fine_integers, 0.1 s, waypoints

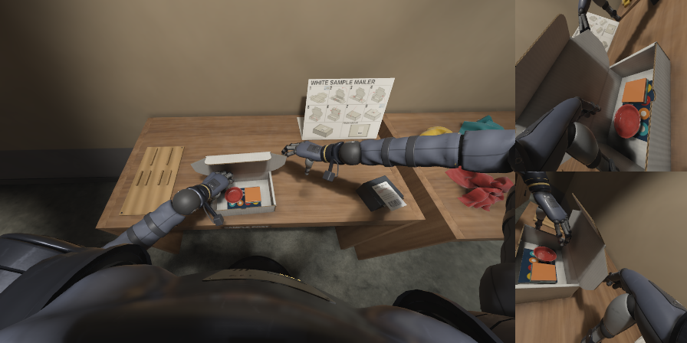R 531 -83 160, 12 23 -97, 44 86 26, 96, tips 15 -13 123, 21 106 124, 4 107 125, -13 107 121, -28 104 102. L 409 195 93, 26 15 -95, -84 52 -15, 96, tips 13 14 122, 21 -104 125, 4 -106 125, -13 -106 122, -27 -103 103. Base. Head 8 57. Camera 118 8 721, 54 8 -84, 14 -99 0
53054,-8256,15974,7077,29745,3946,9600,1482,-1251,12289,2118,10628,12401,385,10661,12502,-1285,10663,12140,-2796,10448,10214,40924,19513,9298,-14054,24627,-22,9600,1259,1354,12233,2085,-10361,12492,423,-10579,12493,-1273,-10632,12184,-2745,-10339,10274,0,0,0,1406,10005

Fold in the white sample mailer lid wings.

49860,-8355,15102,7061,29782,3932,9600,1548,-1233,12266,2124,10528,12401,392,10699,12463,-1288,10646,12144,-2817,10471,10178,40839,19673,8318,-14148,24633,-392,8828,2516,763,12430,2051,-10513,12417,427,-10596,12491,-1279,-10648,12180,-2761,-10440,10238,7,2,-10,1519,9950
